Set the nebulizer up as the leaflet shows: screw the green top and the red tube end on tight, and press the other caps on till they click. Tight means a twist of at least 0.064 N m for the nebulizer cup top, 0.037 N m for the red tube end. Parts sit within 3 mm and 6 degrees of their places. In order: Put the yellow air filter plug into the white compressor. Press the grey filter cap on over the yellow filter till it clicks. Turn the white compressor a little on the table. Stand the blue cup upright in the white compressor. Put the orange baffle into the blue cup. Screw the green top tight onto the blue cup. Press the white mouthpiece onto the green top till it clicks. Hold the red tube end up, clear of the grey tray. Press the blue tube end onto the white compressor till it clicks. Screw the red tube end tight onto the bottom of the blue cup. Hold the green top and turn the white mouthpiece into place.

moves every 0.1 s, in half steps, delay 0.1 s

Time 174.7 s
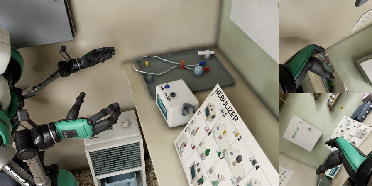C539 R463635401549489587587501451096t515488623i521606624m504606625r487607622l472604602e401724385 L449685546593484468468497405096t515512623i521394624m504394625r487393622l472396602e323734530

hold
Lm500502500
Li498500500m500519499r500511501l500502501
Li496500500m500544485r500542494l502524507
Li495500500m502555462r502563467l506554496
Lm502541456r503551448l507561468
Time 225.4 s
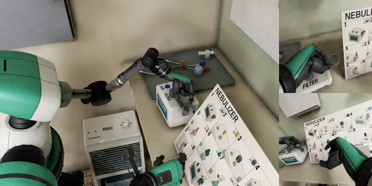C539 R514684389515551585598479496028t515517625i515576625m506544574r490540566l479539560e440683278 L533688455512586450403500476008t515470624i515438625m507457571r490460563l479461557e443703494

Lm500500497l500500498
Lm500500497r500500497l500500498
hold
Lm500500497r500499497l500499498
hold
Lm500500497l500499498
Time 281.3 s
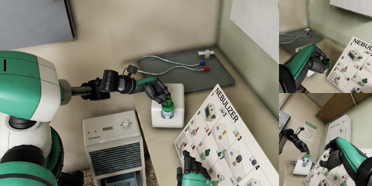C539 R521672374495525597527407526029t515517624i515577625m506544574r490540566l479539560e445717303 L514674443567564463450502413006t515467624i515437625m506455563r490458556l478458551e443700497

L498520499
L498518499500502500500
L501516503498516499500
L502514505498530499500e451506538
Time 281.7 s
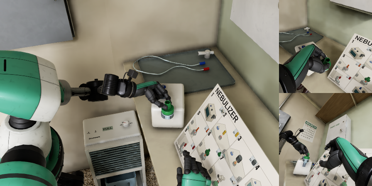C539 R521672374495525597527407526029t515517624i515577625m506544574r490540566l479539560e445717303 L514678443567564462449502414006t515467624i515437625m506455563r489457556l478458551e440703498

L502518507499540502500
L504518506501542503500
L505518504501542503500
L506516502501542504500t498473489
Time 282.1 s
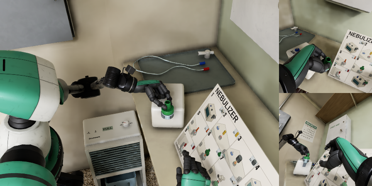C539 R520672374495525597527407526029t515517624i515577625m506544574r490540566l479539560e445717303 L513679444555563445428503431006t519467624i515438625m506455563r489457556l478458551e430703505

L506516500499542504500
L508516501499542504500
L506514500499542502500
L506514500501542503500
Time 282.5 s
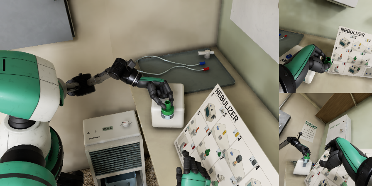C539 R520672374495525597527407526029t515517624i515577625m506544574r490540566l479539560e445717304 L514679444537563432411503455006t519467624i515438625m506455563r489457556l478458551e423702510

L507514498501542503500t496473489
L507514498499542502500
L505514498499542502500
L505514498501542503500
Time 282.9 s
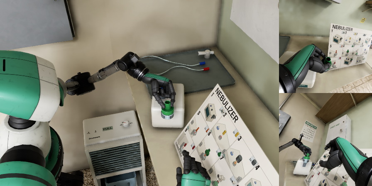C539 R521672374495525597527407526029t515517624i515577625m506544574r490540566l479539560e445717303 L514679444516563424402503482005t518467624i515438625m506455563r489457556l478458551e422701511

L506514496501542503500
L506514496501542503500
L504514495501542503500
L504514495501542503500
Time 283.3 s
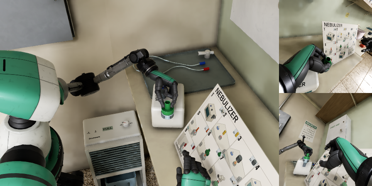C539 R521672374495525597527407526029t515517624i515577625m506544574r490540566l479539560e445717303 L514679444497563423400503507005t518467624i515438625m506455563r489457556l478458551e428701508

L504514495501544503500t496473489i505527488
L504514495501544503500
L504514495501542503500
L503512492502542501500
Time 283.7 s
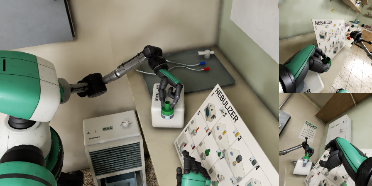C539 R521672374495525597527407526029t515517624i515577625m506544574r490540566l479539560e445717303 L515679444471563428408503539005t517467624i516437625m506455563r489457556l478458551e437699503

L503512492502542501500
L502512494502542501500
L502512494502542501500
L502512494502542501500
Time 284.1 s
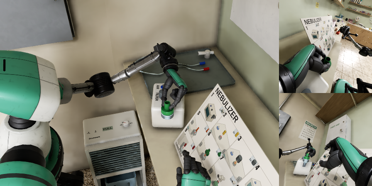C539 R521672374495525597527407526029t515517624i515577625m506544574r490540566l479539560e445717303 L515679444454563437421503561005t516467624i516437625m506455563r489457556l478458551e447694496

L502508494502542501500
L500504494502540501500e540454463
L498504495502526501500
L497506497502512501500
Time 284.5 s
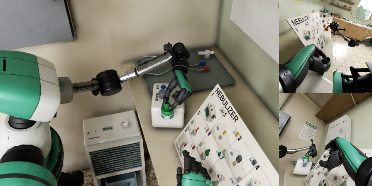C539 R521672374495525597527407526029t515517624i515577625m506544574r490540566l479539560e445717303 L515679443437563455443503582005t515467624i516437625m506455563r489457556l478458551e456685488

hold
L498506499
hold
hold
L498502499
